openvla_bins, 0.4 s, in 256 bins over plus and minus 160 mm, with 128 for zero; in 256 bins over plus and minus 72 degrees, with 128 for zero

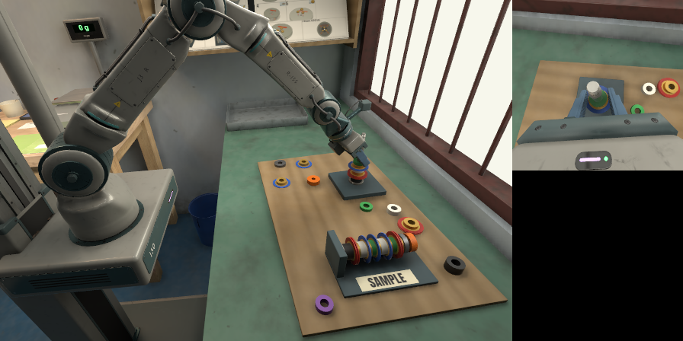R 305 -36 782, 63 54 56, 30 50 -81, 38. Base. Camera 521, -7 -84 -54

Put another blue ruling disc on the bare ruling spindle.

118 129 127 128 128 128 117 128 128 128
